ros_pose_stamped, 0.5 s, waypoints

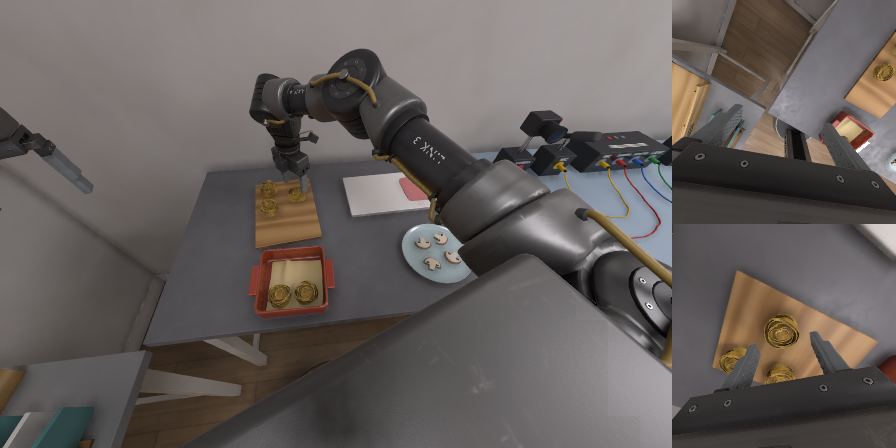R 678 -158 79, -1 0 -100, -91 -42 0, 70. L 553 278 322, 0 0 -100, 0 -100 0, 110. Base. Head -26 52. Camera 119 -33 571, 56 -27 -78, -44 -90 0
right_pose: {position: {x: 0.6779, y: -0.1581, z: 0.0790}, orientation: {x: 0.843, y: -0.538, z: -0.004, w: 0.000}}
right_gripper: {position: 0.0703}
left_pose: {position: {x: 0.5529, y: 0.2778, z: 0.3217}, orientation: {x: 1.000, y: 0.000, z: 0.000, w: 0.000}}
left_gripper: {position: 0.1100}
base: {forward: 0.0000, left: 0.0000, turn_left: 0.000}
head: {pan: -0.456, tilt: 0.900}

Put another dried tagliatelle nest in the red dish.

right_pose: {position: {x: 0.6824, y: -0.1580, z: 0.0730}, orientation: {x: 0.840, y: -0.542, z: -0.002, w: -0.001}}
left_pose: {position: {x: 0.5526, y: 0.2768, z: 0.3218}, orientation: {x: 1.000, y: 0.000, z: 0.000, w: 0.000}}
base: {forward: 0.0001, left: 0.0000, turn_left: 0.000}
